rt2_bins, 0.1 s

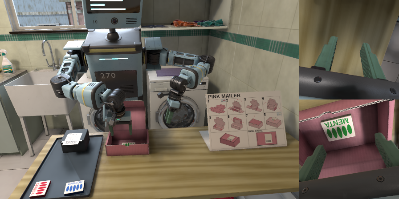R 471 42 894, -16 2 -99, -4 -100 -1, 83. L 393 293 912, 8 -26 -96, -100 0 -9, 40. Base. Camera 1302 138 1440, -91 6 -40, 7 100 -2

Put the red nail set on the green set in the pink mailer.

0 133 110 128 128 128 128 64 128 128 128 128 128 128 163 128 128 128
